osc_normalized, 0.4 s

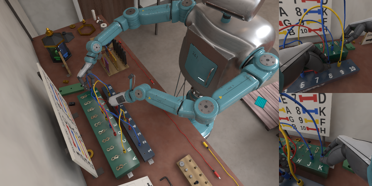R 700 -227 105, 4 64 -77, 100 -6 0, 2, tips 15 34 124, 16 57 126, 7 44 65. L 622 -119 79, 3 -64 -77, -100 -5 0, 1, tips 14 -36 124, 16 -58 125, 7 -45 63. Base. Camera 753 401 890, -28 -48 -83, -85 52 -2

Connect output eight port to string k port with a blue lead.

[0.007, -0.004, -0.040, 0.000, 0.000, 0.000, 1.00, 0.004, 0.006, -0.002, 0.000, 0.000, 0.000, 0.000, 0.000, 0.000, 0.000, 0.002, -0.034, 0.000, 0.000, 0.000, 1.00, -0.002, 0.016, 0.006, 0.002, -0.012, 0.007, 0.000, 0.000, 0.000, 0.000, 0.000, 0.000]
